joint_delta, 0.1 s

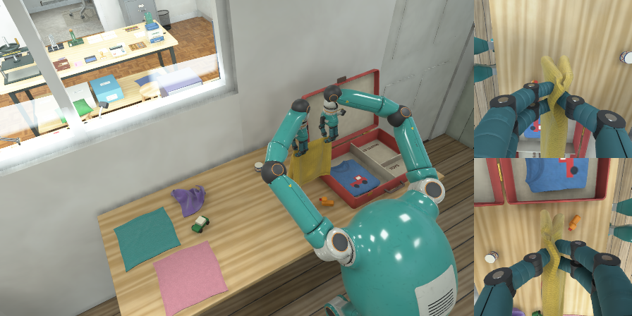R joints 146 51 -82 73 -60 108 58, 504 -84 363, 1 0 -100, -100 -1 -1, 2, tips 0 -10 145, 12 10 146, -12 9 146. L joints 146 50 -82 74 -60 108 61, 502 78 357, 0 1 -100, 100 2 0, 0, tips 0 11 144, 12 -6 146, -12 -6 146. Torso joints 394. Base. Camera -381 750 1334, 68 -29 -67, -46 -88 -9

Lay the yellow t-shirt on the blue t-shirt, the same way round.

R500500500500500500500498t500529482i500477488m500479489 L500500500500500500500500t500473485i500523487m500522487 B500466500
